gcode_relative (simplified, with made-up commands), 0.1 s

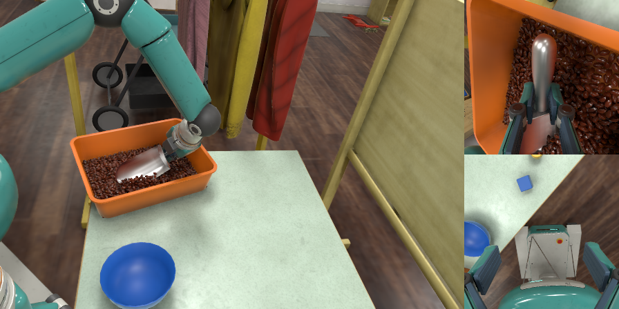R 552 33 281, 0 0 -100, 0 -100 0, 96. L 234 576 61, -57 15 -81, 81 -10 -58, 16. Camera 759 22 684, -40 67 -62, 79 59 13

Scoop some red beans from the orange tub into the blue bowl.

T2 G91 G1 X0.1 Y0.5 Z7.6 A-0.8 B-3.5 C-0.3 S0.3
